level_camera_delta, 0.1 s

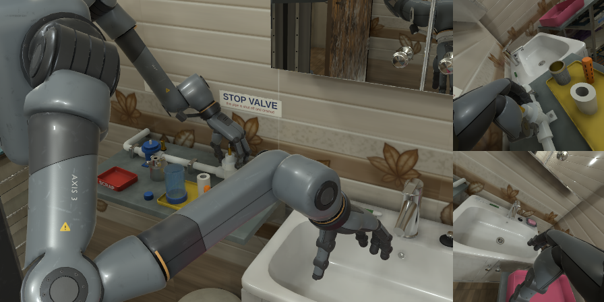R 172 602 715, 0 100 1, 82 -1 57, 96, tips 17 -13 122, 29 106 123, 6 107 125, -18 107 121. L -25 748 1318, 1 100 1, -90 0 44, 38, tips 15 -20 123, 26 -74 124, 6 -74 124, -13 -41 60. Base. Camera 819, -2 48 88, 100 5 0

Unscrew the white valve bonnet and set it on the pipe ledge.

R501500500 L501501499500458500485t505470491i499514497m500514496r500500497
